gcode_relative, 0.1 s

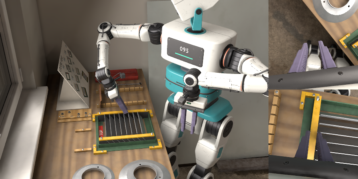R 263 -283 64, -32 27 -91, 65 76 0, 19. L 341 180 218, -1 0 -100, 30 -95 0, 31. Base. Camera 1353 814 1135, -62 -59 -52, -68 73 -1

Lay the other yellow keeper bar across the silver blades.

T1 G91 G1 X-0.1 Y0.1 Z-0.5 A0.0 B0.0 C0.0 S29.3
